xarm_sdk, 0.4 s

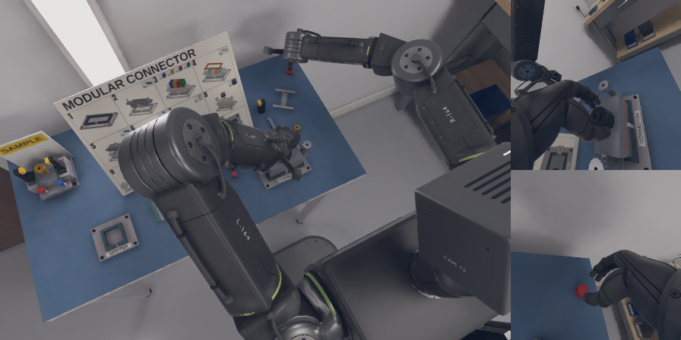R 689 -186 895, 0 0 -100, 73 -69 0, 29, tips 13 19 105, 20 60 106, 6 60 105, -8 34 55, -18 33 50. L 406 -8 945, 0 -2 -100, -51 86 -1, 42, tips 12 -12 104, 20 -66 106, 6 -67 106, -9 -34 52, -18 -33 48. Base. Camera 151 245 1711, 30 -19 -94, -44 -90 4
right.set_servo_cartesian([689.1, -185.7, 894.5, -179.9, -0.1, 46.7])
right.set_gripper_position(303)
right.move_thumb(12.6, 18.6, 105.1)
right.move_index(20.1, 60.0, 105.6)
right.move_middle(5.6, 59.8, 105.3)
right.move_ring(-8.3, 34.1, 55.3)
right.move_little(-18.0, 33.0, 50.0)
left.set_servo_cartesian([406.4, -7.9, 945.0, -179.2, -0.6, -149.6])
left.set_gripper_position(444)
left.move_thumb(12.2, -11.6, 104.3)
left.move_index(19.6, -66.1, 105.5)
left.move_middle(5.8, -66.6, 105.6)
left.move_ring(-8.6, -33.7, 52.1)
left.move_little(-17.8, -32.8, 47.8)
base.move(0.0, 0.0, 0.0)

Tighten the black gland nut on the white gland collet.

right.set_servo_cartesian([689.2, -185.5, 894.7, -179.9, -0.1, 46.7])
right.move_thumb(12.7, 18.5, 105.1)
right.move_middle(5.6, 60.2, 105.3)
right.move_ring(-8.3, 34.2, 55.3)
right.move_little(-17.9, 32.9, 50.0)
left.set_servo_cartesian([406.9, -3.6, 943.4, -180.0, -0.2, -94.2])
left.set_gripper_position(432)
left.move_thumb(12.8, -12.3, 104.3)
left.move_index(19.7, -65.9, 105.5)
left.move_middle(5.7, -67.0, 105.2)
left.move_ring(-8.6, -33.7, 54.8)
left.move_little(-17.8, -32.8, 50.1)
base.move(0.1, -0.1, 0.0)
